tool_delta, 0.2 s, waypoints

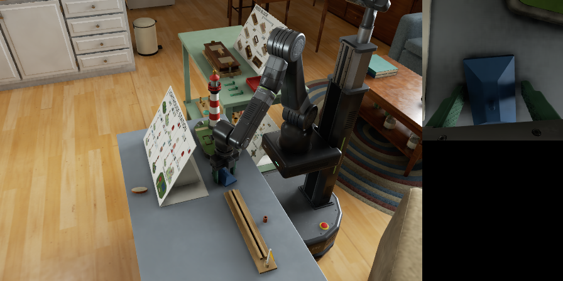R 47 984 972, 0 100 0, 82 0 58, 74. Base. Camera 1739, 0 63 77, 100 1 0

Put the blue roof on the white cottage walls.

R500500500500501501479 B500500500
